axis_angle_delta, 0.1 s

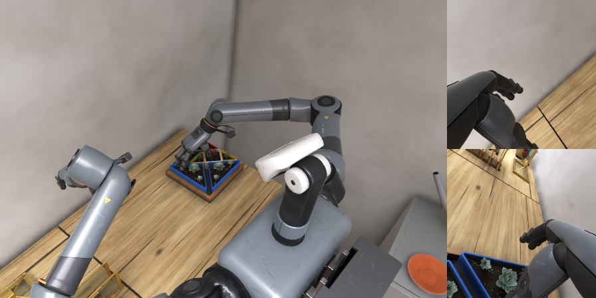R 561 -224 123, 3 0 -100, 28 96 0, 96, tips 17 -13 122, 29 105 124, 6 106 125, -13 40 64. L 520 198 349, -1 0 -100, -100 0 1, 96, tips 17 13 122, 29 -106 123, 6 -107 125, -18 -107 121. Base. Camera -105 417 1117, 45 -54 -71, -73 -68 6

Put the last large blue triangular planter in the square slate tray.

right position: 0.0 -1.2 4.9; rotation: 0.16 0.99 0.00 0.5; thumb: 0.0 -0.1 0.0; index: 0.0 0.1 0.0; middle: 0.0 0.1 0.0; ring: 0.0 0.0 0.1
left position: 0.0 0.0 0.0
base: 0.0 0.0 0.0
